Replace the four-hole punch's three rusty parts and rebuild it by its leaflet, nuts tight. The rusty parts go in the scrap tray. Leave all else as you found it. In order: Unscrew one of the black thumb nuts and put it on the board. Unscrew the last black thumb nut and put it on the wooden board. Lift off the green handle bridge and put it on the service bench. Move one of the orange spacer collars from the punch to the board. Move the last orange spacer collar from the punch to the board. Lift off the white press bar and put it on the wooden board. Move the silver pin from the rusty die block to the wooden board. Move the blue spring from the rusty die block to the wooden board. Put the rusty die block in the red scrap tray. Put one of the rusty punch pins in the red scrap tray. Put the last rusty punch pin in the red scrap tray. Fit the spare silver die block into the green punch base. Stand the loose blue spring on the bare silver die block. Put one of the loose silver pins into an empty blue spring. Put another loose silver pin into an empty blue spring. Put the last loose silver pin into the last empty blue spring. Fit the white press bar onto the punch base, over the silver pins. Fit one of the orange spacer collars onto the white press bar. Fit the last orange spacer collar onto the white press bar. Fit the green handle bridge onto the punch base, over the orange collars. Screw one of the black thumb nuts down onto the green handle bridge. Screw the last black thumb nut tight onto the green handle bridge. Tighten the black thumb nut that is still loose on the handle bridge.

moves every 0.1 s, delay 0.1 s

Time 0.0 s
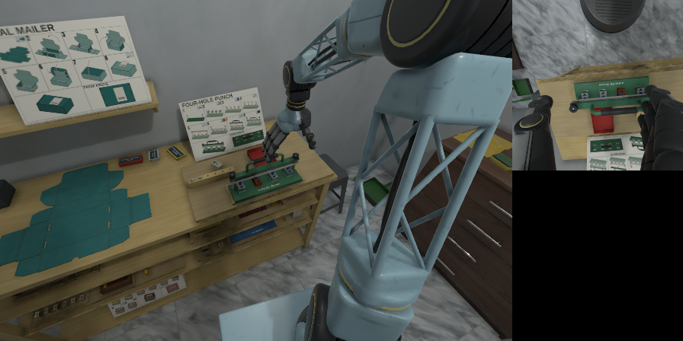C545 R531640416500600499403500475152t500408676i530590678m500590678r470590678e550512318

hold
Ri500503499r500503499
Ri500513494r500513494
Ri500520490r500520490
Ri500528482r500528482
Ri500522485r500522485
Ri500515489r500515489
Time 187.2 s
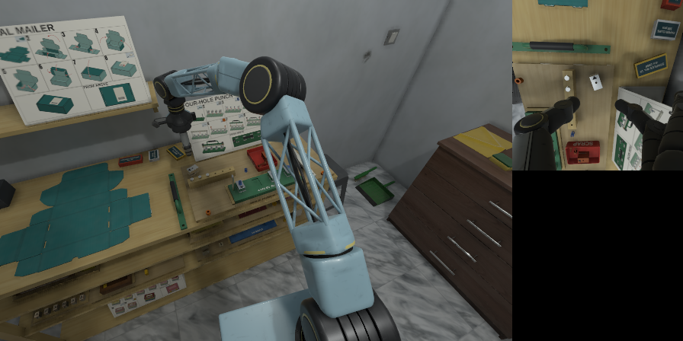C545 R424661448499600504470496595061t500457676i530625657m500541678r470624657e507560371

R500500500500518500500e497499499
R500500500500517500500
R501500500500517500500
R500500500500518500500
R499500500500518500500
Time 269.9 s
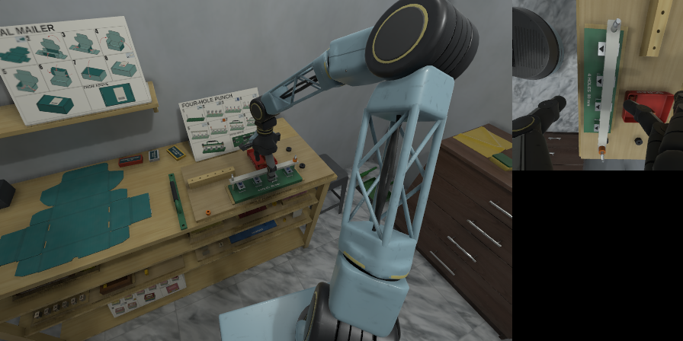C545 R503670420500600501461499592096t500434676i530625657m500553678r470624657e557530347

R456508473t500509500m500488500e477497501
R456509472t500509500m500488500
R456509472t500510500m500488500
R457508472t500510500m500488500
R454509471t500510500m500490501e474502503
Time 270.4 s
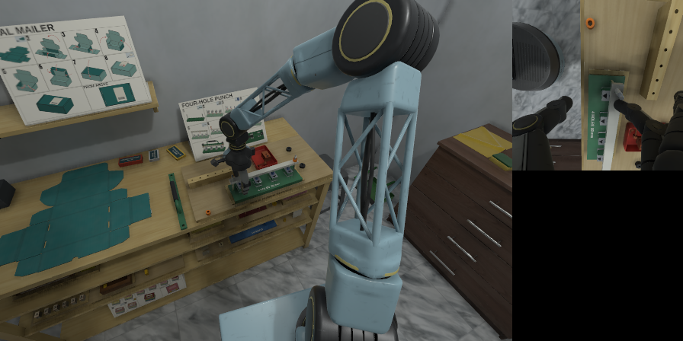C545 R480675406500600503462497593064t500446676i530625657m500533677r470624657e543528346

R442512468500497501500t500511500m500499501e470505507
R449515471t500511500m500499501e467507508
R459512474t500512500m500499500
R469521480t500512500
R477532487500500501500
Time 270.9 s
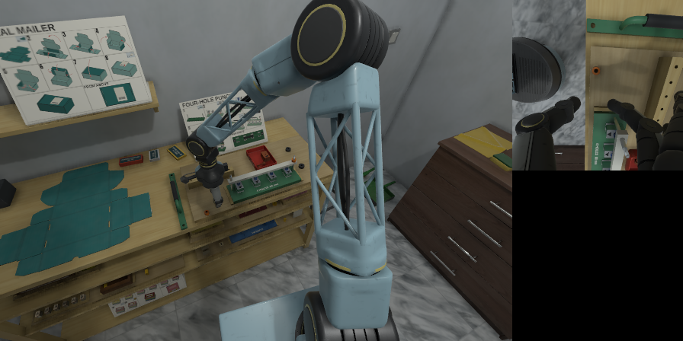C545 R454681391499600503461497592043t500461676i530625657m500527678r470624657e526532351

R489531493t500502499i500498502m500495499r500499502
R497521497t500501500i500500501m500499500r500501500
R500511499t500504500
Rt500503500m500499500r500499501
Rt500506499i500497502m500493498r500496503
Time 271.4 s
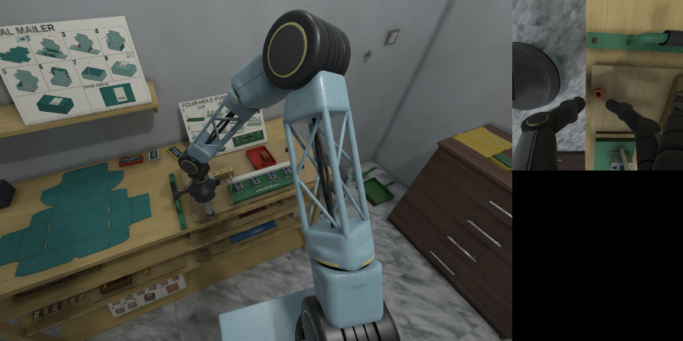C545 R450694388499600503461497592034t500468676i530624657m500525678r470625657e520537354

Rt500502500i500501499m500501500r500500499
Rt500502500i500503497r500503497
Ri500503497m500505501r500503497
Ri500504496
Ri500504496r500503497
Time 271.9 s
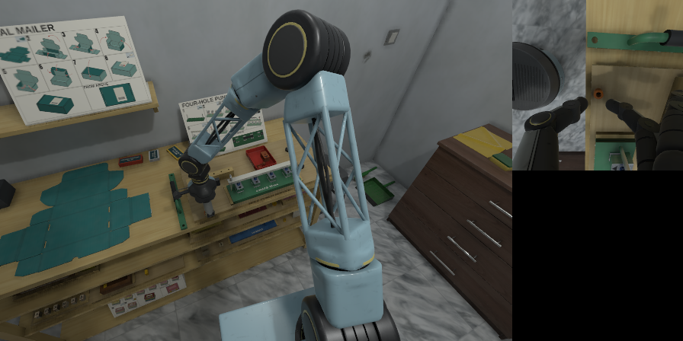C545 R450693388499600503461496592031t500471676i530621660m500525678r470620661e520536354

Rr500503497
Rr500506494
hold
R500501500t500501500i500504497m500499500
R496506500t500505500m500496500
R493512499501500500500e492508506
R495514499m500496500e493508506
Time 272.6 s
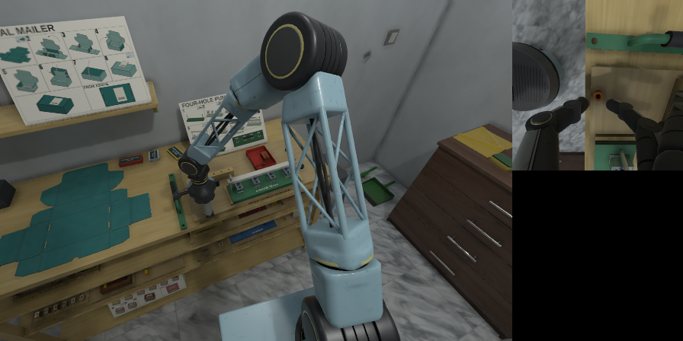C545 R449696388499600504461496592026t500474676i530624657m500523678r470619662e518538356

R498511500t500505500m500496500e494506504
R500506500m500496500e496503502
Rt500504500m500496500
Rt500505500m500496500
Rt500501500m500499500
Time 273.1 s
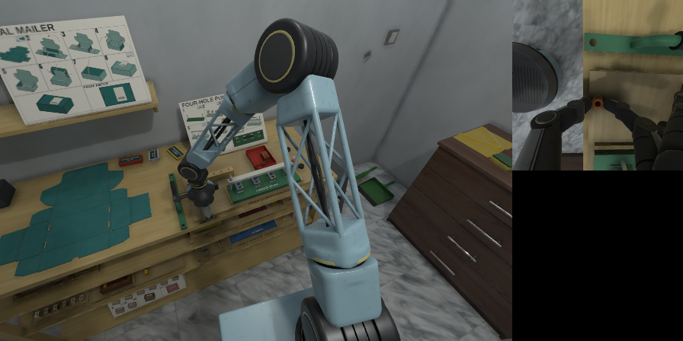C545 R448699388499600504461495592018t500479676i530625657m500520678r470619662e516540357

Rt500503499i500498502m500494498r500505496
Rt500506497i500493506m500489496r500501499
R500499500t500509496m500486494r500496503
R500495500i500493506r500492506
R500488500i500492506m500486495r500493505
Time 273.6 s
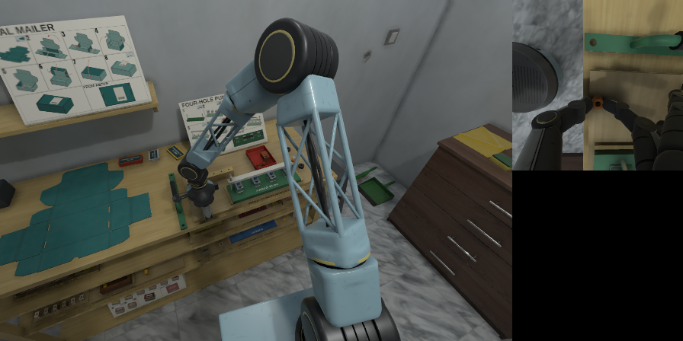C545 R448698388499600504461495592015t500480675i530618662m500518677r470613667e517539356

R500480500t500507498i500492506m500489497r500496503
R502469502t500504499i500492506m500493498
R506461506t500503499i500493505m500494498r500503498
R515462515i500496502
R524468524t500505498i500500499m500492497e530490493
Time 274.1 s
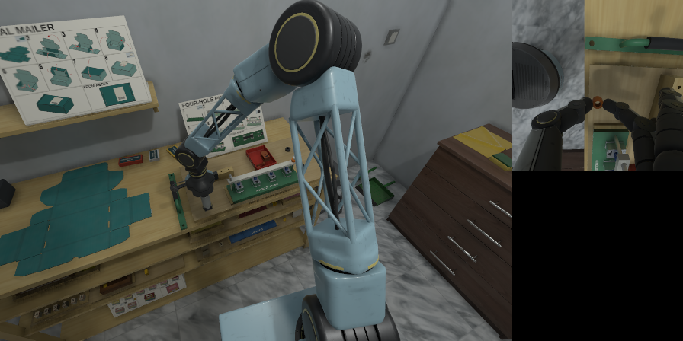C545 R451681391498600505461495592016t500480675i530607671m500519678r470609670e525531349

R529475529t500506498i500499500m500490497r500500499e531494497
R532478531t500507497i500494503m500489496r500499500e529496498
R532479532t500508497i500492505m500488495
R532480532t500509497i500492504m500486495r500502499
R530481531500499500500i500494503
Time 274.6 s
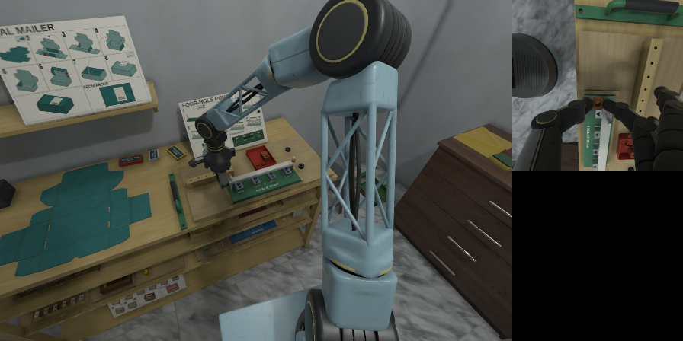C545 R468669408498600504461495592015t500480675i530601674m500518677r470603673e541528347

R528484528t500507498m500489496
R520495520t500508497i500496502m500487495
R511506510t500507498m500489496r500501499
R504507504t500506498i500497501m500490497
Rt500503499i500499500m500495498r500501499
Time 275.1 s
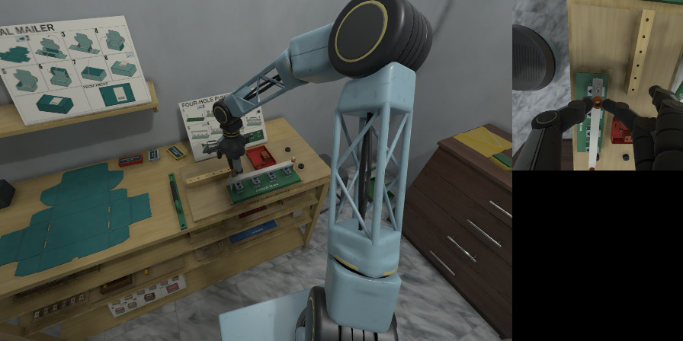C545 R478667416498600504460496592015t500480675i530595676m500518677r470605672e546530348

Ri500503498r500505497
Ri500506497r500507495
Ri500506497m500494498r500507495
R500500500
hold
